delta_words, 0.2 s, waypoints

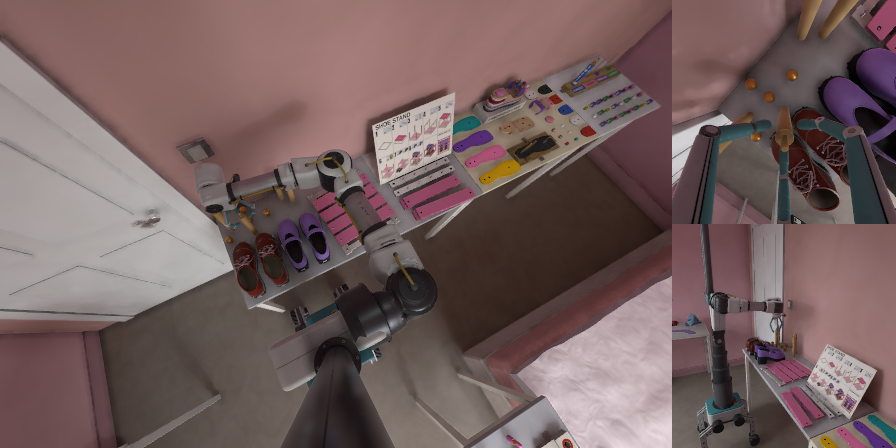R -371 967 401, 0 100 0, 66 0 -75, 46, tips 0 -29 200, 25 15 200, -26 14 200. Base. Camera 1147, 0 93 36, 100 0 0

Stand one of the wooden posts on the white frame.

R near 1 close 2t500503500i498499500m502499500 B500500500
